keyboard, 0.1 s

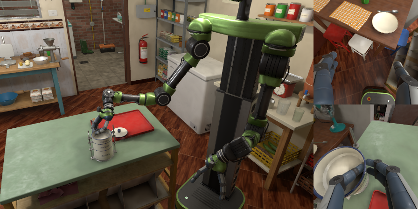R -337 791 1094, -47 63 -62, -80 0 60, 1, tips 0 -10 145, 12 8 146, -12 9 146. L 241 813 713, -34 82 -46, -75 6 66, 126, tips 0 75 145, 12 -74 147, -12 -74 147. Base. Camera 1814, 1 48 88, 100 -2 0

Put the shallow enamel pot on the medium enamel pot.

R> z13 thumb 0 -5 1 index 0 6 0 middle 0 8 0
